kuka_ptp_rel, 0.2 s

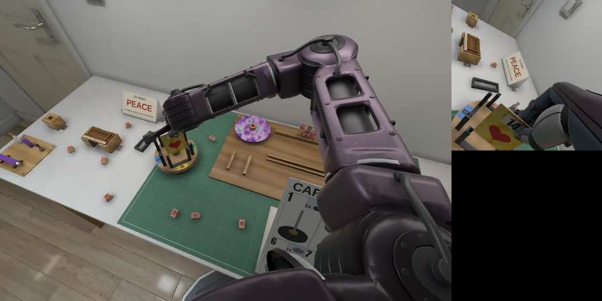R joints 92 37 -107 116 41 -71 91, 521 -72 994, 9 0 -100, 100 2 9, 0, tips 13 33 104, 20 43 106, 5 43 105, -9 35 49, -18 34 44. Torso joints 719. Base. Head -26 54. Camera 117 -34 1431, 53 -26 -81, -44 -90 0

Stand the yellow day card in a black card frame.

PTP_REL {A1 -0.29, A2 0.47, A3 0.04, A4 0.09, A5 -0.52, A6 0.91, A7 -0.19}
GRIP(0.1)
